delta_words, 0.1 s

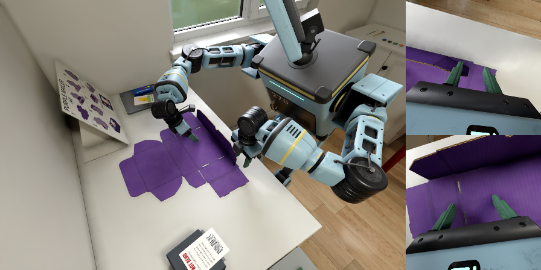R -64 674 656, 42 87 25, 50 0 -87, 84. L 139 640 480, -3 100 5, 51 6 -86, 46. Base. Camera 1512, -1 72 69, 100 1 0

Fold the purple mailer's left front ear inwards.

R right 2 down 9 away 2 tipaway 1 L left 34 down 1 near 7 tipaway 0 B500500500
